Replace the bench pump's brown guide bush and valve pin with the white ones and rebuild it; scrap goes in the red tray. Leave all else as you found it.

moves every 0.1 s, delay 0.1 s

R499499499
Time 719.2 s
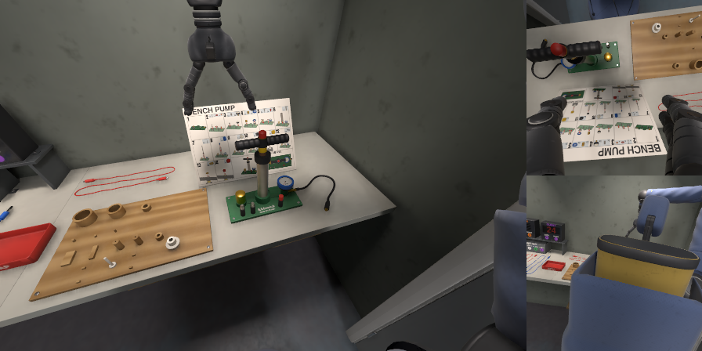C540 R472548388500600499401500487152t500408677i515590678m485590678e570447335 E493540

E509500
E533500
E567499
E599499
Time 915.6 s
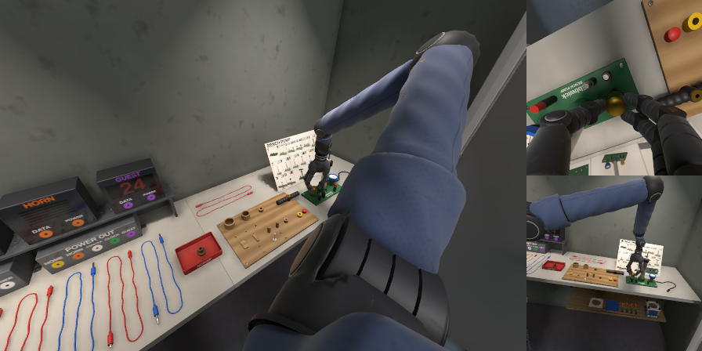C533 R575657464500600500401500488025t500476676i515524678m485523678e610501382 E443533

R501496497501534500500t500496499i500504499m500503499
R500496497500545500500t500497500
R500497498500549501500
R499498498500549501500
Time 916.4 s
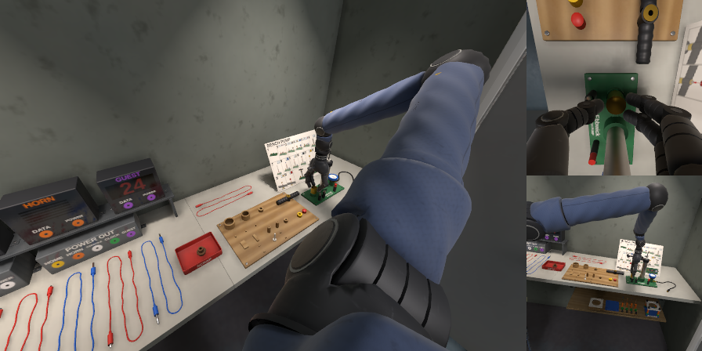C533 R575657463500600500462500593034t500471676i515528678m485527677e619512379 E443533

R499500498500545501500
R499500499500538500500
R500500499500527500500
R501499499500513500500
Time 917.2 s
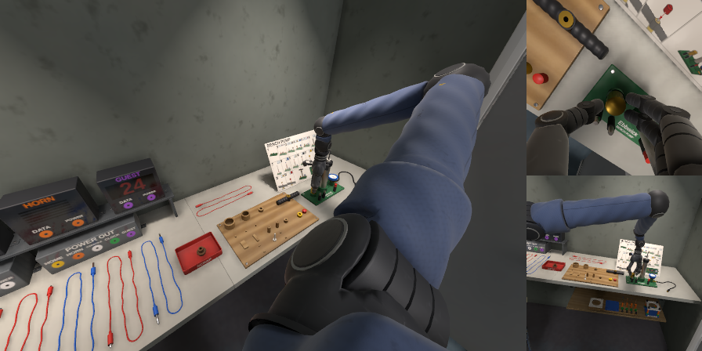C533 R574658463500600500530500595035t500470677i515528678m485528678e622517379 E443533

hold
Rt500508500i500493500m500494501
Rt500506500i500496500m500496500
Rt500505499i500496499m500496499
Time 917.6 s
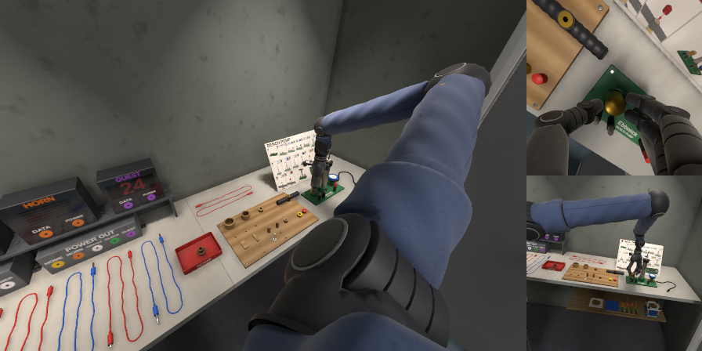C533 R574657463500600500530500595030t500473677i515526678m485526678e622516378 E443533

Rt500509496i500492497m500493497
Rt500514495i500488496m500490497
hold
R500498499500492500500i500489497
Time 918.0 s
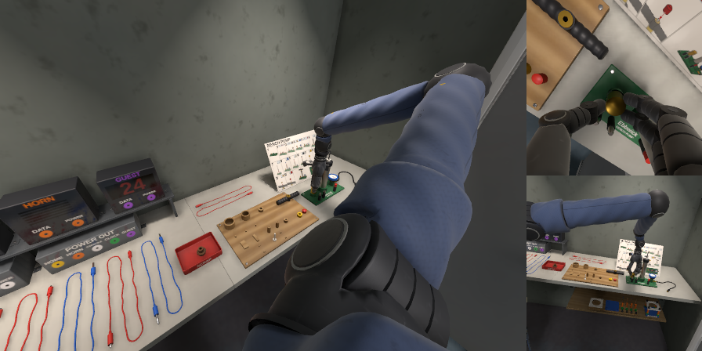C533 R574658463500600500530500595024t500476676i515523678m485521677e622516378 E443533

R501498499500473500500
R501497499500458499500i500489497
R501498499500452499500
R501498499500450500500
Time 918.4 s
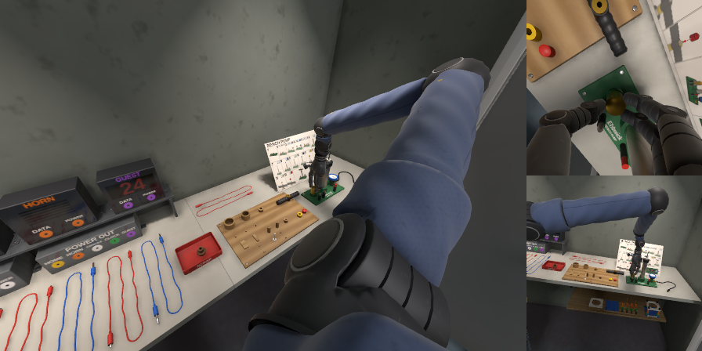C533 R575658463500600500476500597024t500476676i515523678m485521677e619513379 E443533

R501498499500450500500
R501498499500450499500
R500497499500450499500
R500498499500450500500
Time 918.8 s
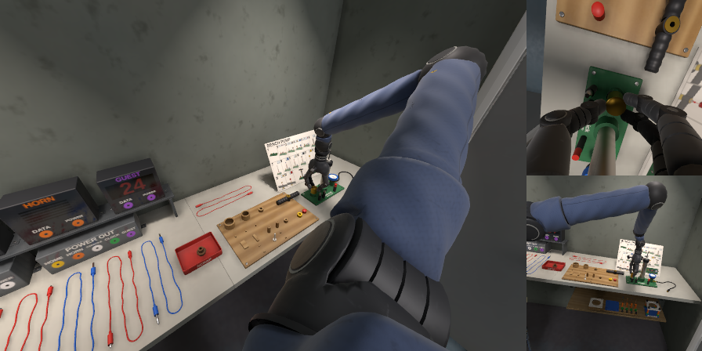C533 R575657464500600500415500553024t500476676i515523678m485521677e614507381 E443533

R500498499500450500500
R500498499500450499500
R500498499500463499500
R500498498501483500500
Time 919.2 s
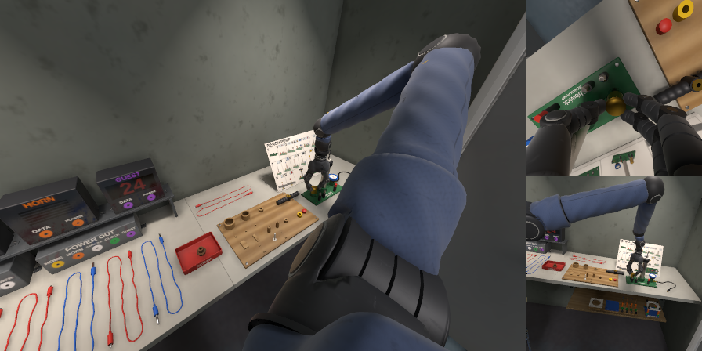C533 R575657464501600500401501487024t500476676i515523678m485521677e609501382 E443533

hold
hold
R501498498500502500500t500509497i500492498m500494498
R500498498500504500500t500503499i500498499m500498499
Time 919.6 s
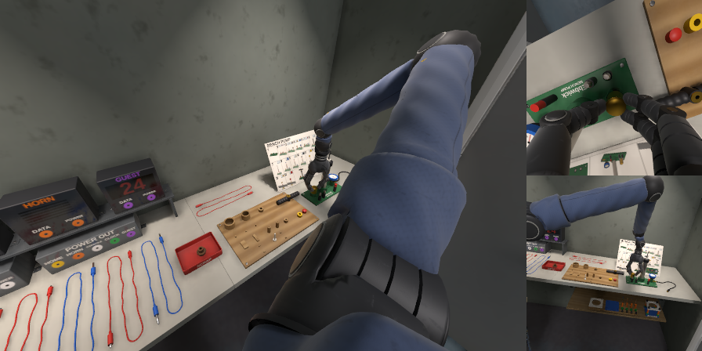C533 R575657464500600500401500484024t500476676i515523678m485522677e609501382 E443533

R500497498500511500500t500499500i500501500m500501500
R501497498500520500500t500498500i500502500m500502500
R501496497500534500500t500497500i500503500m500503500
R501496497500546501500t500497500i500503500m500502500
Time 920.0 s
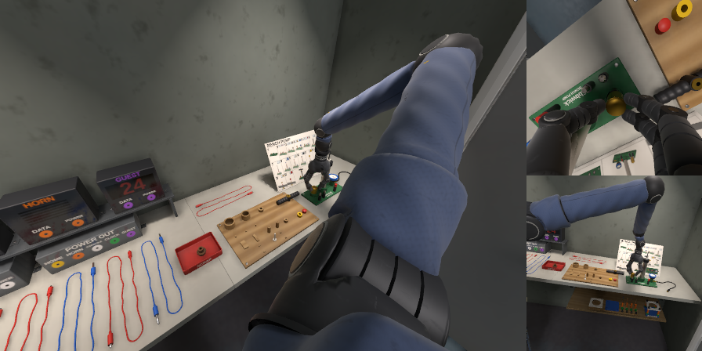C533 R575657464500600500401500515029t500474676i515526678m485525678e612503381 E443533

R500497498500549501500i500503500m500502500
R499497498500548500500
R499498498500549500500t500499500i500501500
R499499498500549501500t500499500m500501500
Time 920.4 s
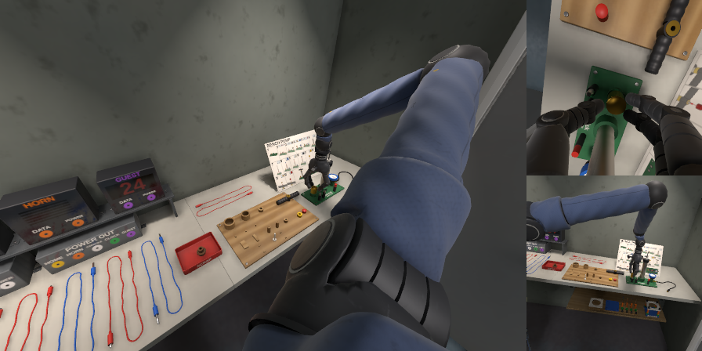C533 R575656463500600500438500579033t500472676i515528678m485527678e617509379 E443533

R500499498500548501500t500499500m500501500
R500500498500548500500t500499500
R499500498500545500500m500501500
R499500499500538500500t500499500
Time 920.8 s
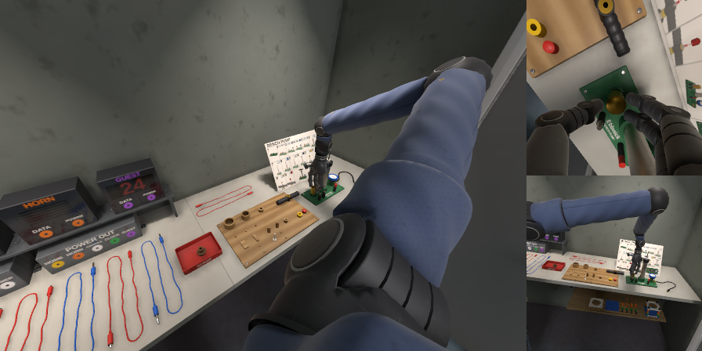C533 R574657463500600500506500600035t500471676i515528678m485528678e621515378 E443533

R499500499500527500500
R500499499500513500500
hold
hold
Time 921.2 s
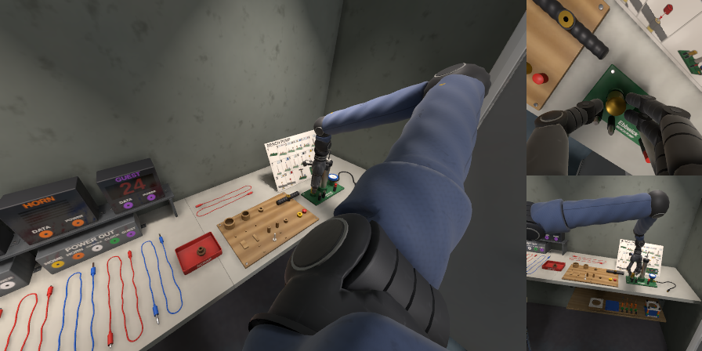C533 R574657463501600500530500595036t500470676i515528678m485528678e622517379 E443533

Rt500502500i500497500m500498500
Rt500511500i500489500m500490500
Rt500512500i500489500m500489500
Rt500502499i500498499m500498499
Rt500504497i500496497m500499498
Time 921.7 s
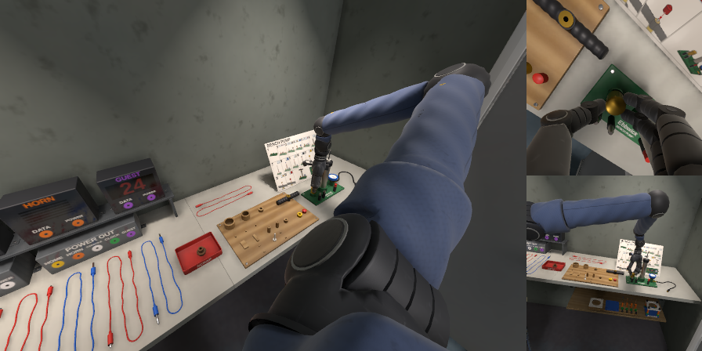C533 R574657463501600500530500595025t500475678i515524679m485522679e622517379 E443533

Rt500508495i500493496m500497497
R500498498500499500500t500508497
R500497498500484500500t500509498i500492498m500495499
R501497499500464500500
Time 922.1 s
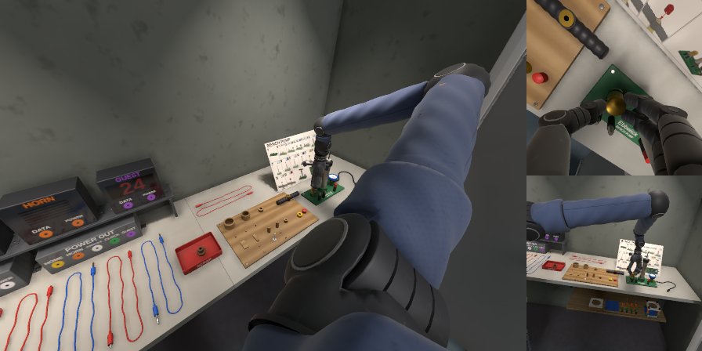C533 R574658463500600500520500598024t500476676i515524677m485522677e621516379 E443533

R501497499500454500500i500491498m500494499
R501498499500452500500t500510496i500490497m500493498
R501498499500452500500t500512496i500488497m500492498
R501498499501451500500t500512495i500488496m500491497
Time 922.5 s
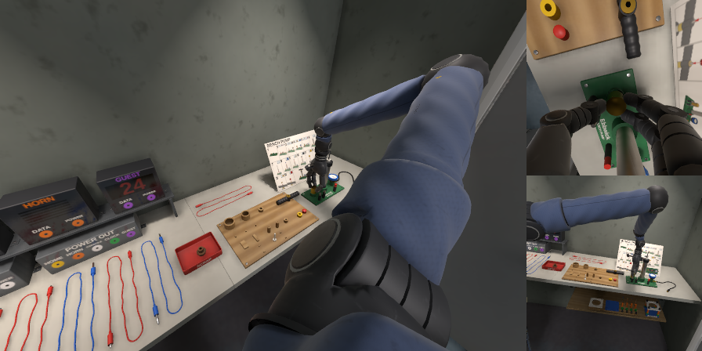C533 R575657463500600500451500587024t500477676i515524678m485522677e618511380 E443533

R501498499501450499500
R500497499500450499500
R500497499500450499500
R500498499500451500500
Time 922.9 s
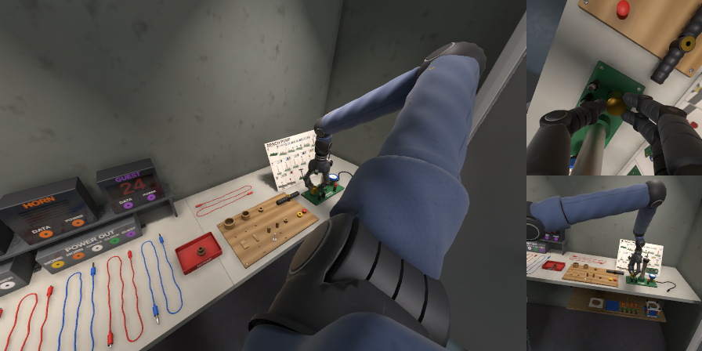C533 R575657464500600500404500529023t500477676i515523678m485522677e613505381 E443533

R500497499500454500500
R500497498500470500500
R500498498500489500500
hold
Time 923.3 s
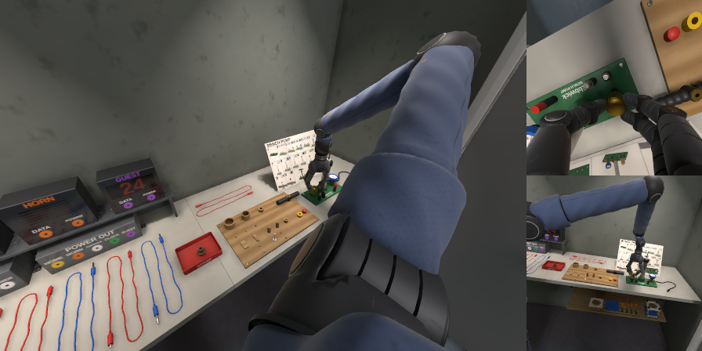C533 R575657464500600500401500483023t500477676i515523678m485521677e609501382 E443533

hold
R501497498501502500500t500510496i500491497m500494498
R501497497501504500500t500504499i500497499m500498499
R500497497500511500500t500499500i500501500m500501500
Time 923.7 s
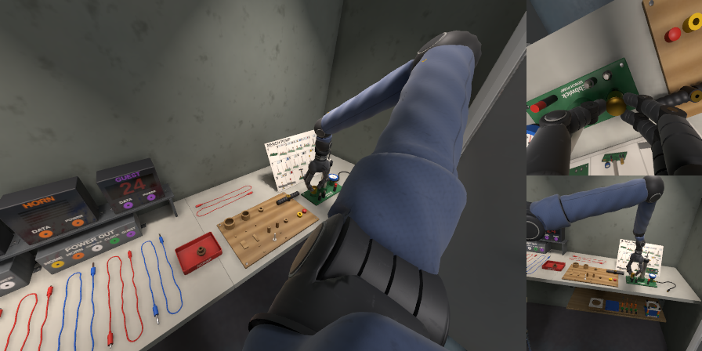C533 R575657464500600501401500485024t500476676i515523678m485522677e610501381 E443533

R500497497500520500500t500498500i500502500m500502500
R501496497500534500500t500497500i500503500m500503500
R501495497500546500500i500503500
R500496498500550501500t500498500
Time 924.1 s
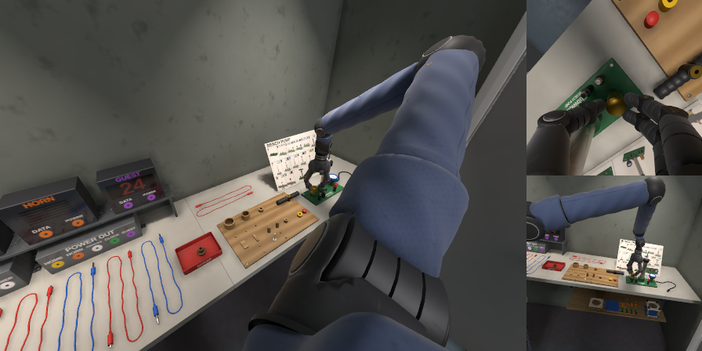C533 R575656463500600500406500533030t500473676i515526678m485526678e614505380 E443533

R500498498500549501500
R500499498500548501500m500501500
R499499498500548500500t500499500
R499499498500548500500m500502500
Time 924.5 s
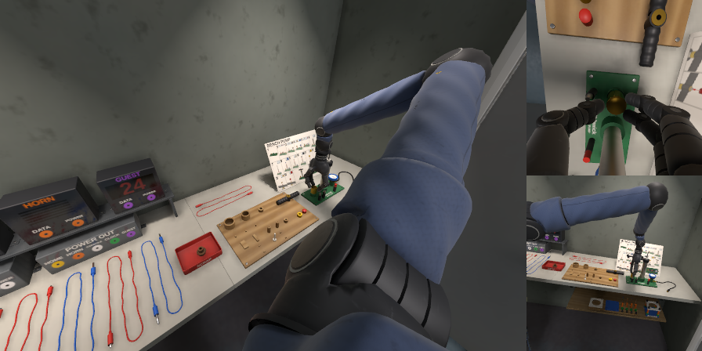C533 R575656463500600501453500589032t500472676i515527678m485526677e618511379 E443533

R499500498500548501500t500498500i500501500
R499500498500545501500
R499500499500538500500
R500500499500527500500
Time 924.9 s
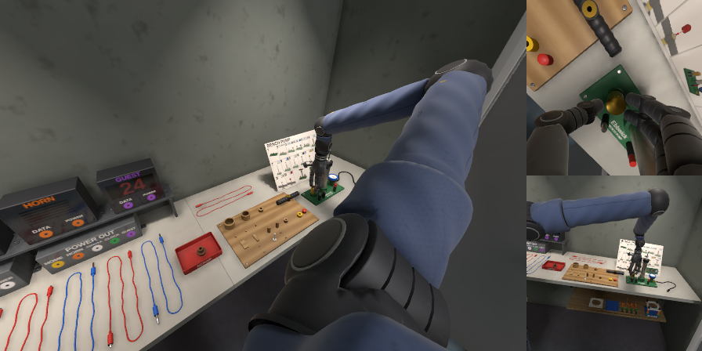C533 R574657463500600500519500598035t500470676i515528678m485528677e621516378 E443533

R500499499500513500500
R500498499500504500500
Rm500501500
Rm500501501
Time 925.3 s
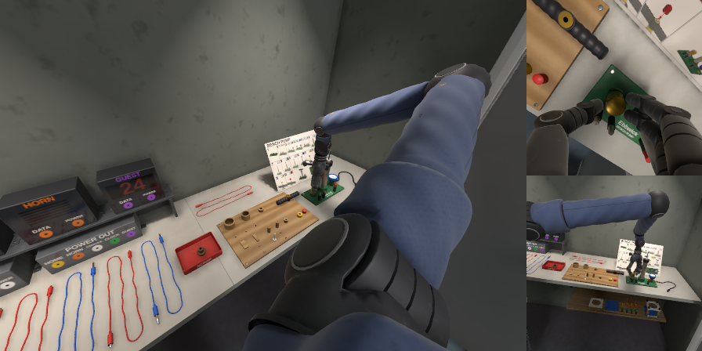C533 R574657463500600500530500595036t500470676i515528678m485528678e622517378 E443533

Rt500505501i500494501m500495501
Rt500511500i500488500m500489500
Rt500511500m500488500
Rt500502499i500498499m500498499
Rt500506497i500495497m500497498
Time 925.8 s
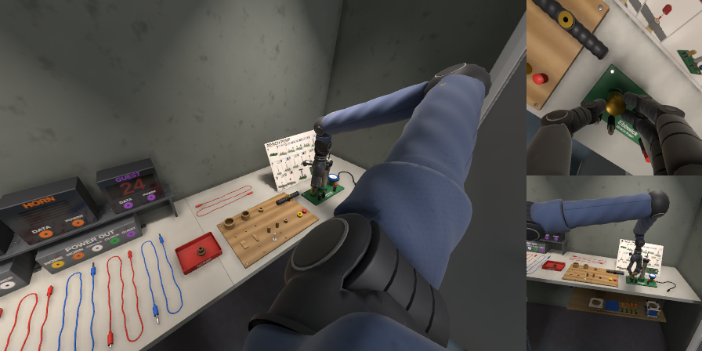C533 R574657463500600500530500595025t500475677i515523679m485522679e622517378 E443533

Rt500511495i500491496m500494497
R500498498500492500500m500493497
R501497498500473500500t500512496i500489497m500491498
R501497499500458500500
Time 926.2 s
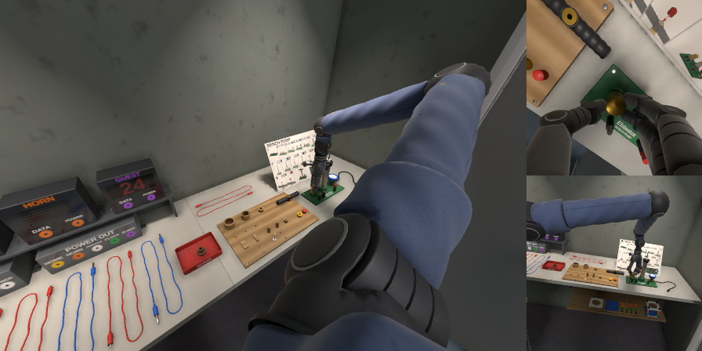C533 R574657463500600500512500599024t500476676i515523678m485522678e621515378 E443533

R501497499500453500500t500511497i500490497m500492498
R501497499500452499500t500512496i500488496m500491497
R501497499500451499500t500514495i500487496m500490497
R501497498500450500500
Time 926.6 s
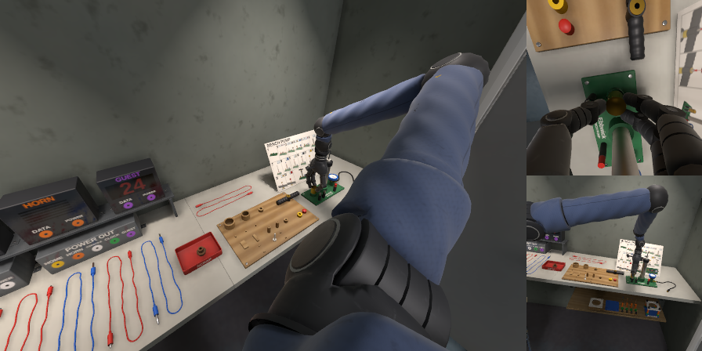C533 R575657463501600500443500582023t500477676i515523678m485522678e617510380 E443533

R500497499500450500500
R500497499500450500500
R500497499500450500500
R500498499500451499500
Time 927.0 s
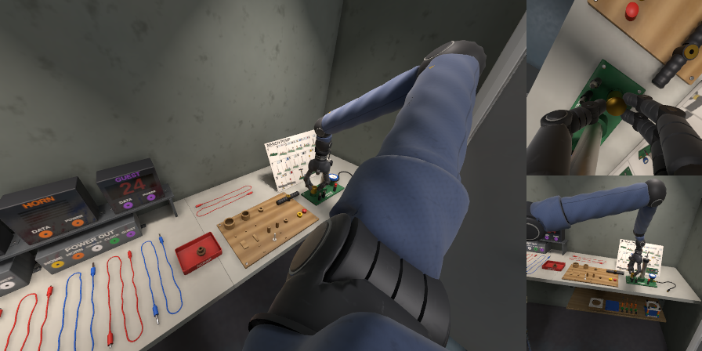C533 R575657464500600500402500519023t500477676i515523678m485522678e612504381 E443533

R500498498500461499500
R500497498500480500500
hold
hold
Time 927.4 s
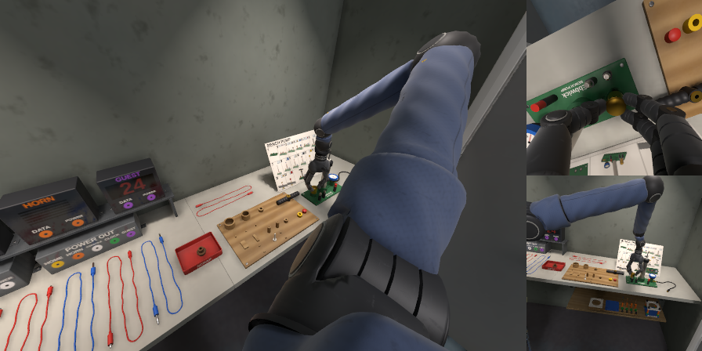C533 R575657464500600500402500483023t500477676i515523678m485522678e610501382 E443533

R501498497501502500500t500511496i500490497m500492497
R501497497500504500500t500504499i500496499m500497499
R501497497500511500500t500499500i500501500m500501500
R501497497500521500500t500498500i500502500m500502500
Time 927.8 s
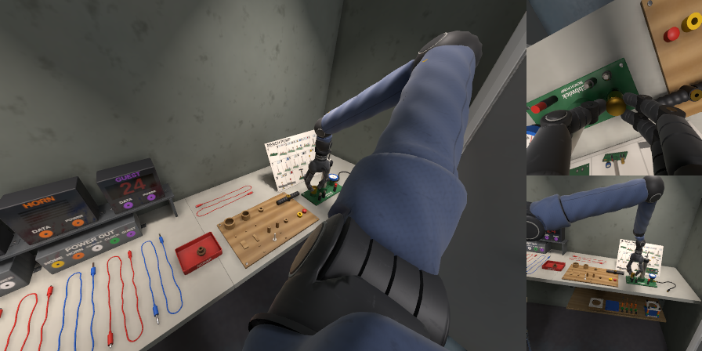C533 R575657464500600500400500490025t500476677i515524678m485523678e610502381 E443533

R501496497500534500500t500497500i500503500m500503500
R500496497500545500500t500496500i500504500m500503500
R500496498500550500500t500496500i500504500m500504500
R500497498500549500500m500503499
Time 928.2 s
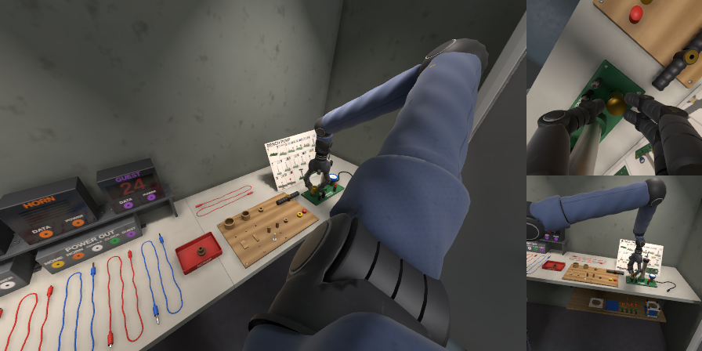C533 R575656464500600500414500550033t500472677i515528679m485527679e615506380 E443533

R499499498500548501500
R499499498500548501500t500499500
R500499498500549500500i500500499m500499500
R500500498500549500500m500499500
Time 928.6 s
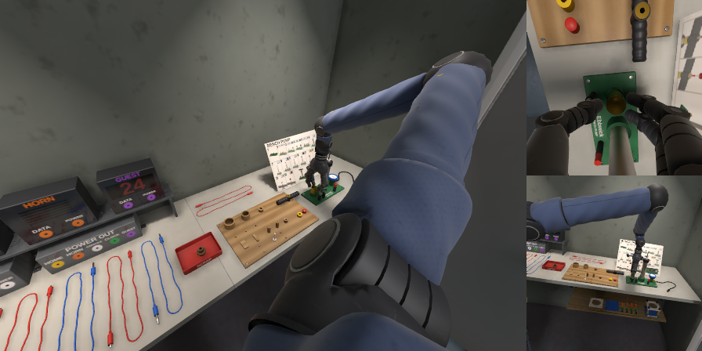C533 R575656463500600500471500596036t500470677i515529678m485529678e620512379 E443533

R499500498500545501500
R499500499500537501500
R499500499500527500500
R500499499500513500500
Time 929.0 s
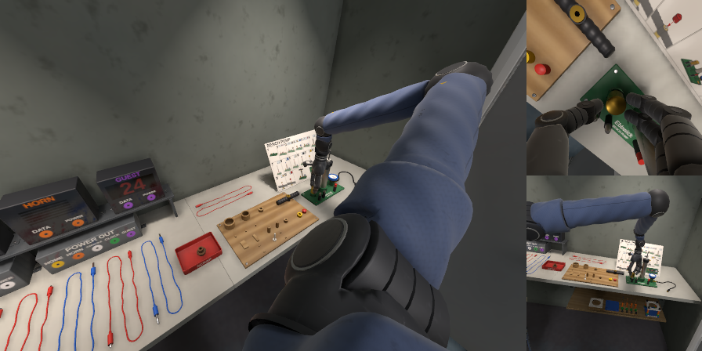C533 R574657463500600500527500596036t500470677i515529678m485528678e622517378 E443533

R500498499500503500500
hold
hold
Rt500507500i500494500m500494500
Rt500512500i500489500m500489500
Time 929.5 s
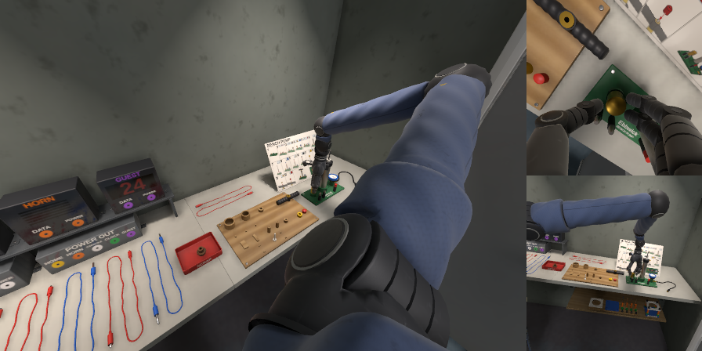C533 R574657463500600500530500595036t500470677i515529678m485528678e622517378 E443533

Ri500489500m500489500
Rt500501499i500500499m500500499
Rt500505497i500497498m500498498
Rt500510495i500493497m500495497
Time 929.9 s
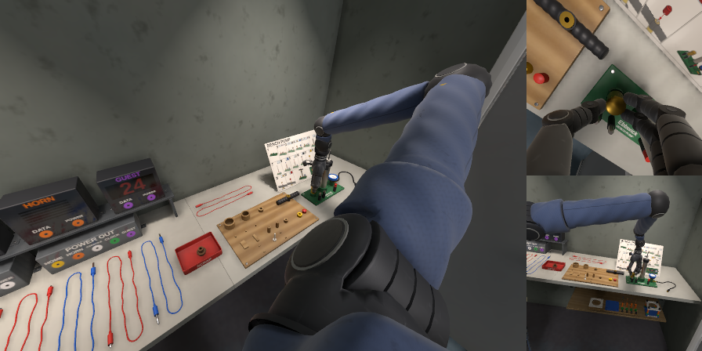C533 R574657463500600500530500595026t500475677i515525678m485523678e622517378 E443533

R500498499500492500500t500512495i500491497m500493497
R501497499500473500500t500513495i500489497m500491497
R501497499501458500500
R501497499501453499500t500514496i500489497m500491498
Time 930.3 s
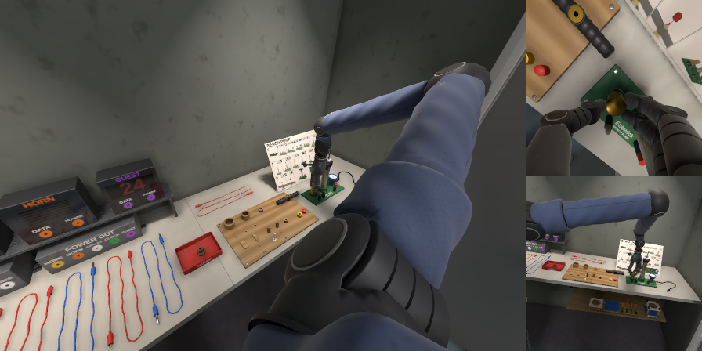C533 R574657463500600500503500600024t500477676i515524678m485522677e620514378 E443533

R501497499500452499500
R501497499500452500500t500513495
R501497499500451500500
R501497499500450499500
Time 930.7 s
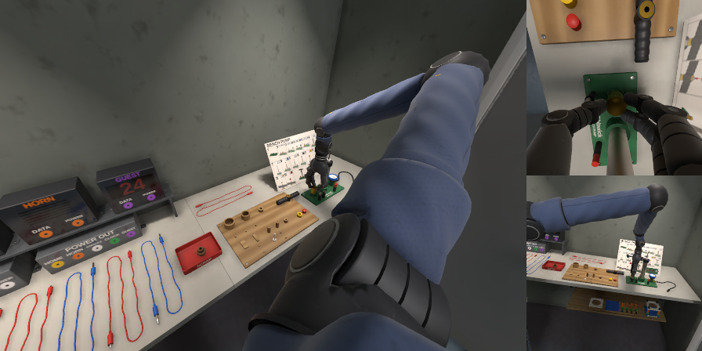C533 R575657463500600500435500576023t500478676i515524678m485522678e616508380 E443533

R500497499500450499500
R500498499500451500500
R500498499500451500500
R500497499500460499500
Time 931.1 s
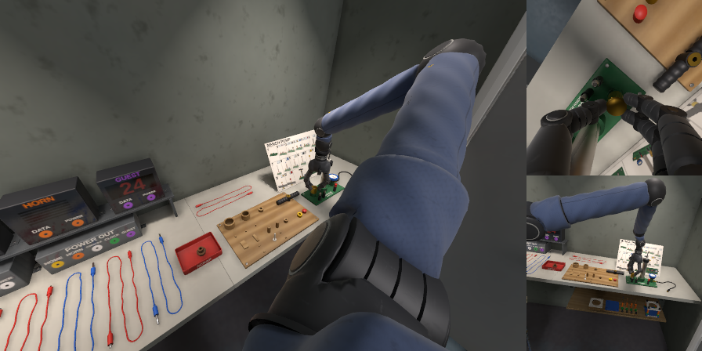C533 R575657464500600500401500511023t500477676i515524678m485522678e611503381 E443533

R500497498500480500500
hold
hold
R500498498501502499500t500510496i500491497m500492497
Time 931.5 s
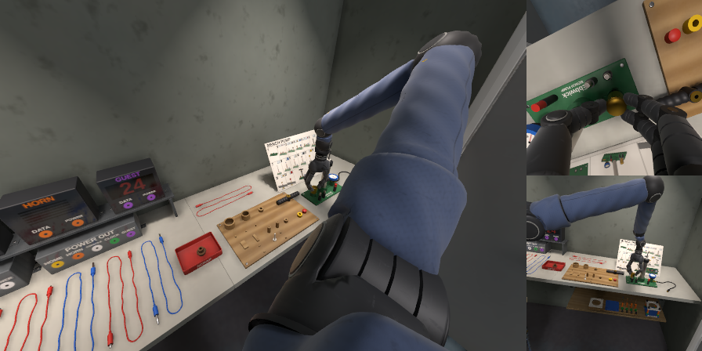C533 R575657464500600500401500483023t500477676i515524678m485522678e610501381 E443533

R500497498500504499500t500504499i500497499m500497499
R500497497500511500500t500499500i500501500m500501500
R501497497500520500500t500498500i500502500m500502500
R501496497500534501500t500497500i500503500m500503500
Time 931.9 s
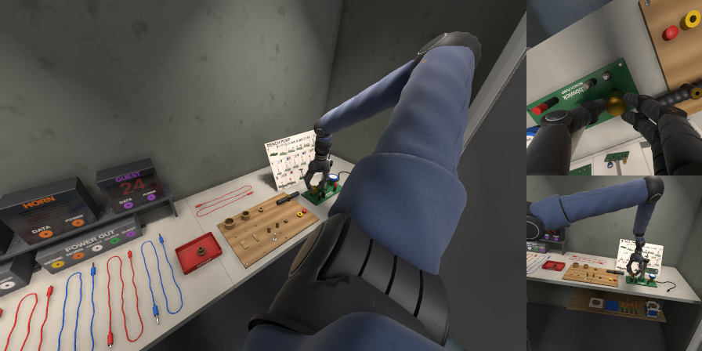C533 R575657464500600500400500495026t500476676i515525678m485524678e611502381 E443533

R501496497500545501500t500496500i500504500m500503500
R500496498500549500500
R500497498500549500500m500502500
R499499498500549501500i500501500
